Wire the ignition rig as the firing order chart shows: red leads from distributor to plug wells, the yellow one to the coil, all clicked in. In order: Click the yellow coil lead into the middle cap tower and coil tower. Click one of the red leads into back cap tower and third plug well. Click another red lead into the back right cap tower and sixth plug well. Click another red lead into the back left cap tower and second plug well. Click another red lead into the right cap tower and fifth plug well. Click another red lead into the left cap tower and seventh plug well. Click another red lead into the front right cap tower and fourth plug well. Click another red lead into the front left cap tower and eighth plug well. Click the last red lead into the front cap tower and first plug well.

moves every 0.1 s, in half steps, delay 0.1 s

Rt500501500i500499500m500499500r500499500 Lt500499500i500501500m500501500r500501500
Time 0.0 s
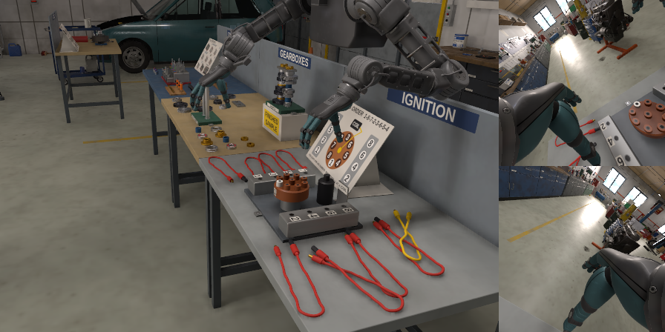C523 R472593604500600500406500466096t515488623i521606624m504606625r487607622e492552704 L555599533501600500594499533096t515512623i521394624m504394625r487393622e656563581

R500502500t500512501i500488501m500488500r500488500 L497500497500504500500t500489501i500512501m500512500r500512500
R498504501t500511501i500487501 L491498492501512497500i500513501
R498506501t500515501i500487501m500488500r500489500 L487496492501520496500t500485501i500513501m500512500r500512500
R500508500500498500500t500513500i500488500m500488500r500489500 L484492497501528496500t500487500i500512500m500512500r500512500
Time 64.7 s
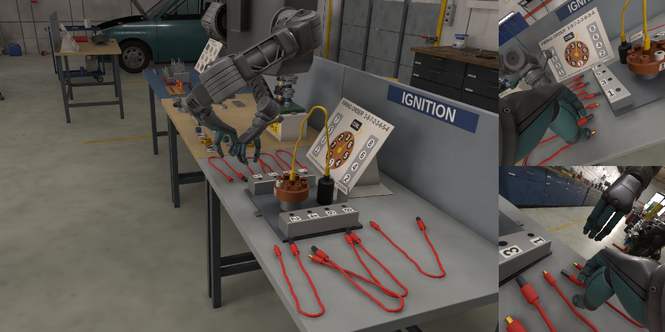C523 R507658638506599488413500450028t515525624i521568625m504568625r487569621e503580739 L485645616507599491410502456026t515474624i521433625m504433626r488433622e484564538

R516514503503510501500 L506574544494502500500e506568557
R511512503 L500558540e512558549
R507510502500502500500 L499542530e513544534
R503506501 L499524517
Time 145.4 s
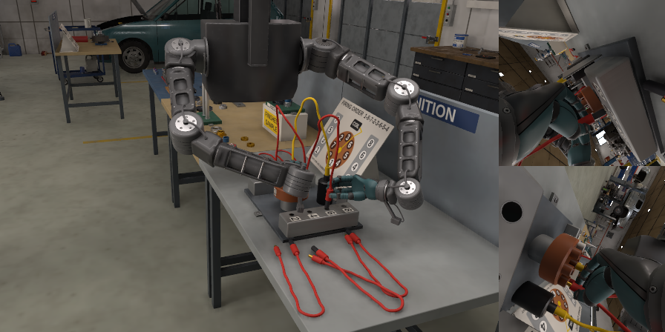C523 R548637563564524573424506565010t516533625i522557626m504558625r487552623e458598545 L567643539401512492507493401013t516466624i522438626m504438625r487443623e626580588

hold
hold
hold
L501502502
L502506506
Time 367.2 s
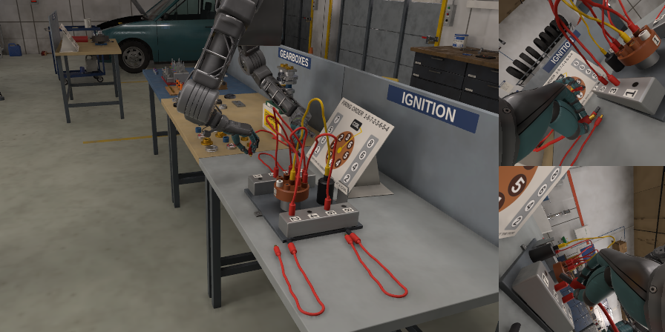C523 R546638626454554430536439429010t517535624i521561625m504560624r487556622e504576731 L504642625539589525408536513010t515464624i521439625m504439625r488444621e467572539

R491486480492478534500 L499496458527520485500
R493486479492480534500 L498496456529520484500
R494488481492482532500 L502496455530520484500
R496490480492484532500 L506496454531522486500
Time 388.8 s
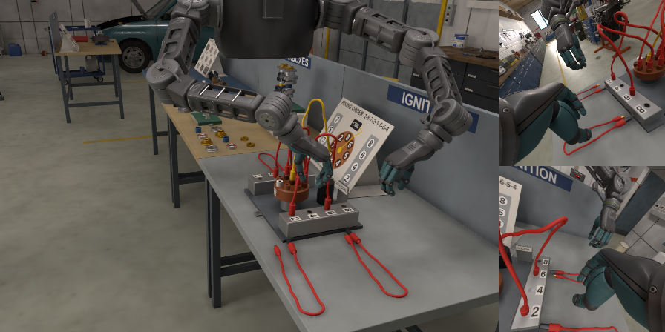C523 R545617507502599516599500488026t515526624i521567625m504567625r488567622e445565549 L599621503496599512595500530028t515475624i521432625m504431625r488432622e632543584

R500542500e500544500 L500544500e500544500
R500544500e500544500 L500544500e500544500
R500542500e500544500 L500540500e503542501
R500544500e500544500 L500542500e500544500
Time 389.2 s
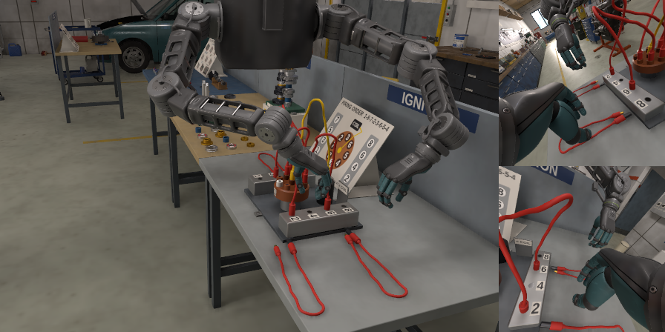C523 R545626507502599516599500488026t515526624i521567625m504567625r488567622e445574549 L599630503496599512595500530028t515475624i521432625m504431625r488432622e632552584

R500544500e500544500 L500544500e500544500
R500544500e500544500 L500546500e500544500
R500544500e500544500 L500544500e500544500
R500544500e500544500 L502544499e500544500
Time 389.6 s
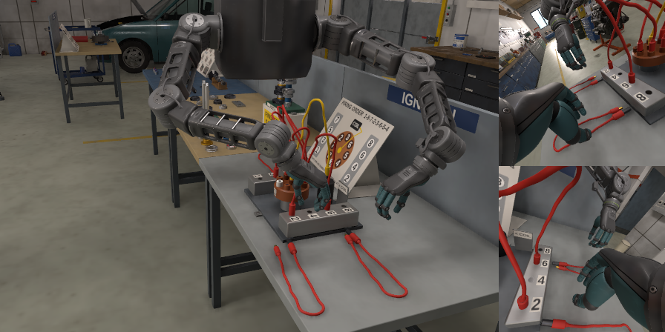C523 R545636507502599516599500488026t515526624i521567625m504567625r488567622e445583549 L599640503496599512595500530028t515475624i521432625m504431625r488432622e632561584

R500544500e500544500 L500544500e500544500
R500544500e500544500 L500544500e500544500
R500542500e500544500 L500542500e500544500
R500540500e497542499 L500540500e503542501
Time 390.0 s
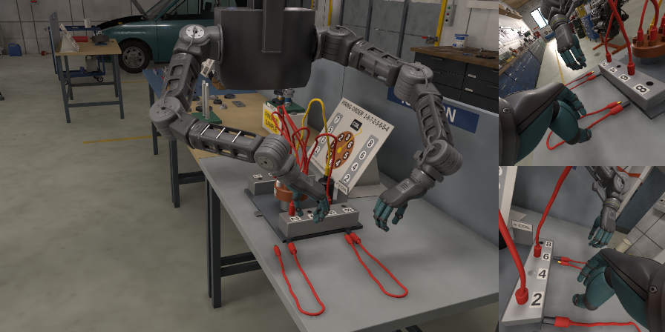C523 R545645507502599516599500488026t515526624i521567625m504567625r488567622e445592549 L599649503496599512595500530028t515475624i521432625m504431625r488432622e632570584

R500532500e497540497 L500532500e505538503
R500522500e497530499 L500522500e505528503
hold
hold
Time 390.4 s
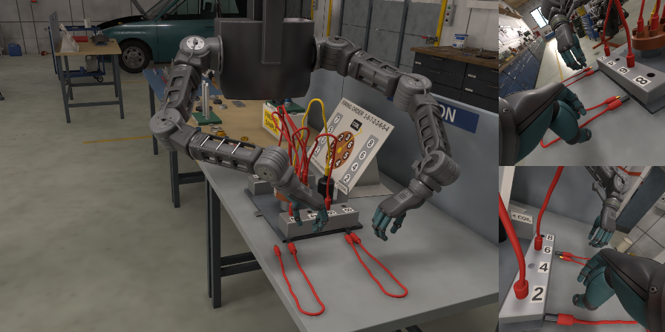C523 R545650507502599516599500488026t515526624i521567625m504567625r488567622e445598549 L599654503496599512595500530028t515475624i521432625m504431625r488432622e633576585

hold
hold
hold
R500502500
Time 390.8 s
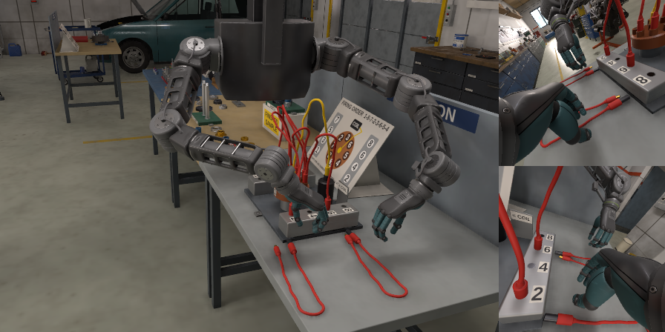C523 R545650507502599516599500488026t515526624i521567625m504567625r488567622e445598549 L599654503496599512595500530028t515475624i521432625m504431625r488432622e633576585

L495494491
R502500499 L486480475
R503498501 L472466454495500504500
R504498499498498501500 L463458438489498510500
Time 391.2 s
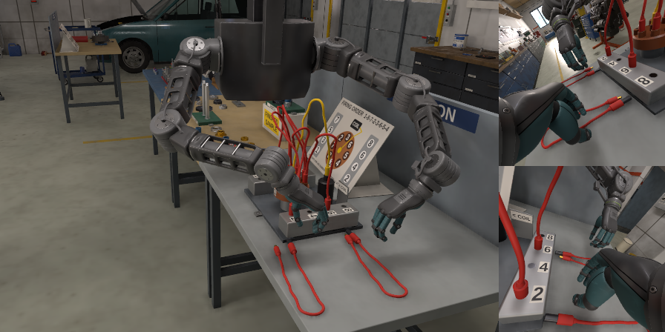C523 R545650507502599516599500488026t515526624i521567625m504567625r488567622e445598549 L597650499495599511595501530028t515475624i521432625m504431625r488432622e629575581

R504498501497498499500 L457452428482496516500
R507498502 L456448422477494520500
R509498501499498498500 L456444418471492522500
R511500501 L460444416470488523500
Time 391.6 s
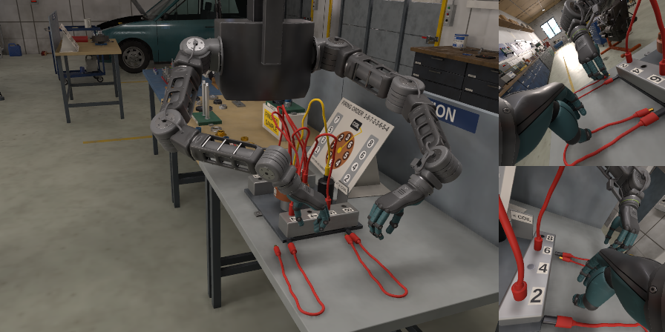C523 R546649507502599515599499489026t515526624i521567625m504567625r488567622e446598549 L589641485484599499593515532028t515475624i521432625m504431625r488432622e621575575

R511500503497496499500 L471442417468484519500
R511500503 L480444418468482517500
R513500502498496501500 L489446422466478513500
R513500502500496500500 L501450426468476511500
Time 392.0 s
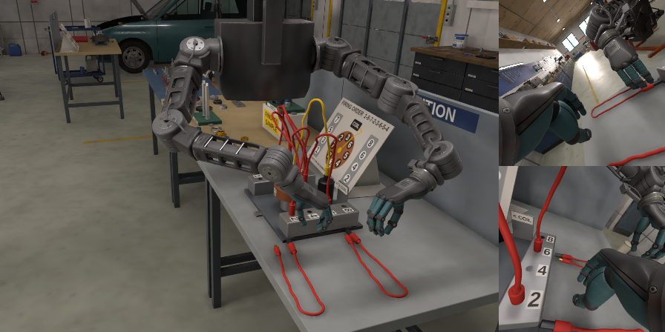C523 R548649508503599514600499491026t515526624i521567625m504567625r488567622e448598549 L583630467473593475586535537028t515475624i521432625m504431625r488432622e615575572

R513500502499496498500 L514452432470472506500
R514502504 L526458437473468502500
R514502504498498501500 L538464441476466497500
R514502504498496501500 L548472448479464494500
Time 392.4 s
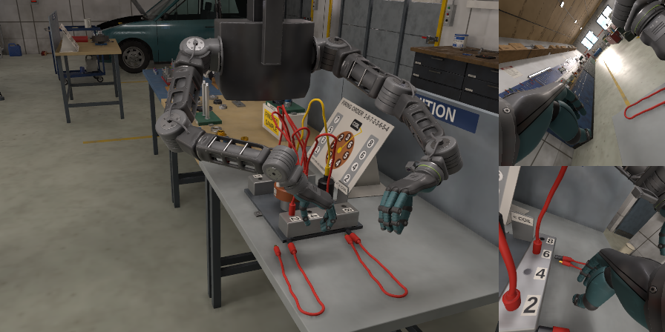C523 R551650508503599514600498494026t515526624i521567625m504567625r488567622e450598548 L586620453478585453577545546028t515475624i521432625m504431625r488432622e616575572

R515502501 L557480456482464491500
R516502503499496498500 L566490464488464489500
R516502505500496500500 L574500474495462485500
R516502503500494500500 L581512484501462483500
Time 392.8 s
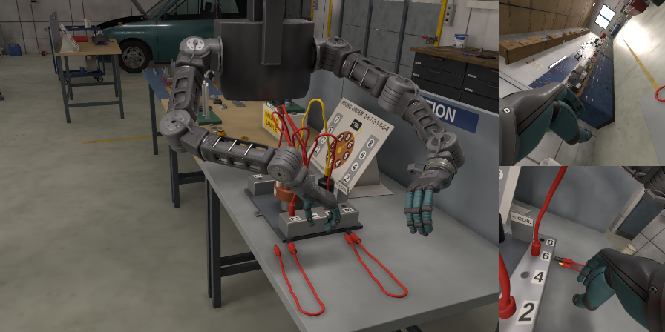C523 R554650509503599513600498497026t515526624i521567625m504567625r488567622e453598548 L599617444497581441567546559028t515475624i521432625m504431625r488432622e619573573

R516504503 L583526496506466481500
R516504505500496500500 L585540508512468479500
R516506505500496500500 L581550522518470479500
R518506505500494500500 L577560536525474481500
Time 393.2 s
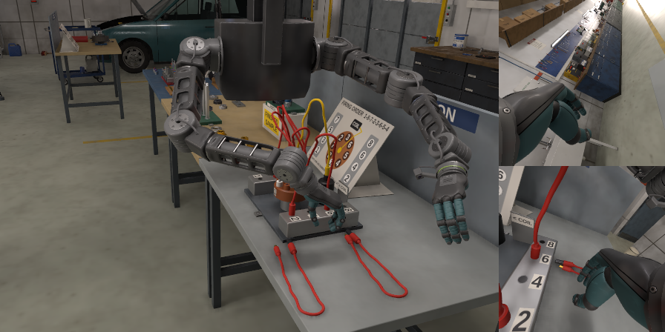C523 R557651510502599513600498500026t515526624i521567625m504567625r488567622e457598548 L617623444522583448556533576028t515475624i521432625m504431625r488432622e621565573

R521504506500494500500 L572568548530480484500
R519504506500496500500 L559576559535484486500
R516506505500496500500 L545578567537490490500
R516508505500494500500 L529578575538496494500
